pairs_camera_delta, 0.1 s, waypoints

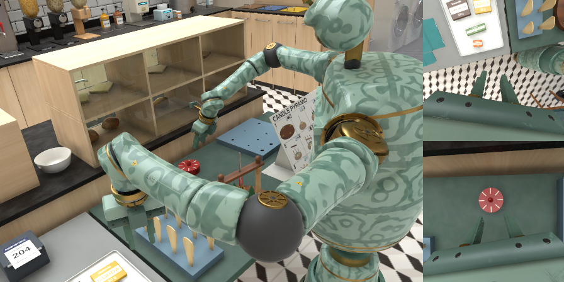R -51 6 1473, -26 73 63, 54 -44 72, 44. L -145 205 757, 4 84 55, 94 -22 26, 30. Base. Camera 853, -7 -88 -48

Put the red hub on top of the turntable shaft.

R: position x=-29 y=+28 z=+34 rotation rx=+0.0 ry=-6.9 rz=-2.1 | L: position x=+1 y=+1 z=+1 rotation rx=+0.2 ry=+0.3 rz=+0.4 | base forward=+0 left=+0 turn_left=+0.1
